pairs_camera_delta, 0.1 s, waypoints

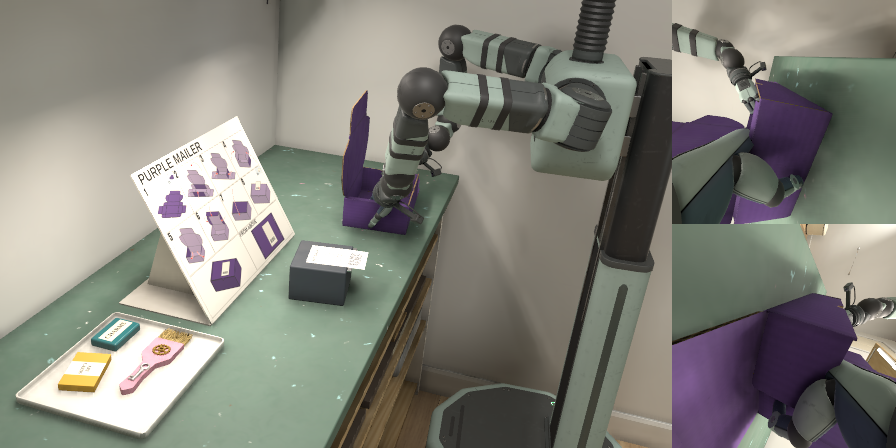R 122 -106 1891, -81 45 39, -21 40 -89, 0, tips 11 27 91, 17 38 89, 5 39 53, -8 37 46. L 88 -6 1680, -44 70 56, -24 50 -83, 5, tips 13 -28 104, 18 -45 103, 3 -46 104, -11 -46 102. Base. Camera 699, 7 -91 -41

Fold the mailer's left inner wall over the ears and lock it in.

R: position x=+0 y=+6 z=+4 rotation rx=+0.3 ry=-0.8 rz=+0.7 thumb thumb_x=+5 thumb_y=+15 thumb_z=-7 index index_x=+1 index_y=-7 index_z=-4 middle middle_x=+0 middle_y=-1 middle_z=+0 ring ring_x=+0 ring_y=+0 ring_z=+0 | L: position x=+1 y=+0 z=+2 rotation rx=+2.0 ry=-3.4 rz=+6.0 grip=-5 thumb thumb_x=+2 thumb_y=-16 thumb_z=-6 index index_x=+0 index_y=+3 index_z=-1 middle middle_x=+0 middle_y=+4 middle_z=-2 ring ring_x=+1 ring_y=+5 ring_z=-2 | base forward=+0 left=+0 turn_left=+0.0
